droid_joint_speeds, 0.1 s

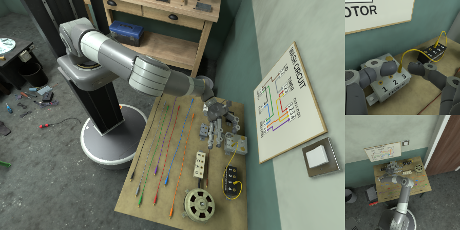R joints 1 77 52 100 63 -107 70, 735 287 103, 94 -17 -29, -16 -99 7, 17, tips 0 -21 158, 30 122 160, 0 19 160, -30 125 157. Torso joints 776. Base. Camera 706 -200 760, -31 45 -84, 71 70 11

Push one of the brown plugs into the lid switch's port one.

[-0.25, -0.06, 0.30, -0.27, 0.98, -0.32, -0.02, 0.89, 0.000, 0.000, 0.000, 0.000, 0.000, 0.000, 0.000, 0.000, 0.000, 0.000, 0.000, 0.000, 0.000, 0.000, 0.000, 0.00]
